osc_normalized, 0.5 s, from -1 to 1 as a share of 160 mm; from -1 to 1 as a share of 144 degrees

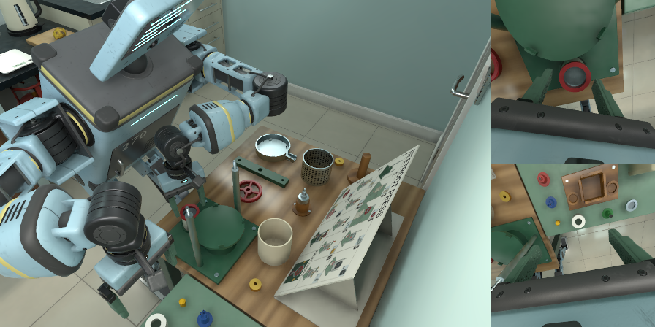R 502 -346 993, 0 0 -100, 0 -100 0, 110. L 349 -93 851, 13 -6 -99, -43 -90 0, 66. Base. Camera 830 -473 1578, -43 58 -69, 82 58 -3

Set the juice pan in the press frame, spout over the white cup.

[0.000, 0.000, 0.000, 0.000, 0.000, 0.000, -1.00, 0.162, 0.699, 0.104, 0.004, 0.032, 0.162, -0.20, 0.000, 0.000, 0.000]
